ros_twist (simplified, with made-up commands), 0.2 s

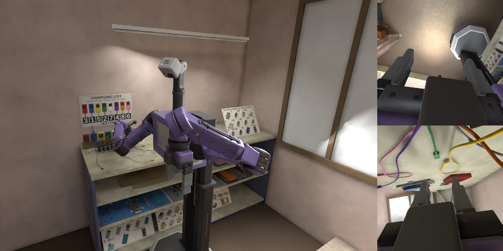R 33 -644 78, -76 7 -65, -10 -99 1, 42. L 308 463 349, 0 0 -100, 0 -100 0, 94. Base. Camera 635 1026 753, -51 -80 -30, -85 53 4

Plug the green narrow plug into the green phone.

right_twist: {linear: {x: -0.004, y: 0.004, z: -0.071}, angular: {x: 0.04, y: 0.01, z: -0.03}}
right_gripper: {position: 0.042}
left_twist: {linear: {x: 0.000, y: 0.000, z: 0.000}, angular: {x: 0.00, y: 0.00, z: 0.00}}
left_gripper: {position: 0.094}
cmd_vel: {linear: {x: 0.000, y: 0.000}, angular: {z: 0.00}}
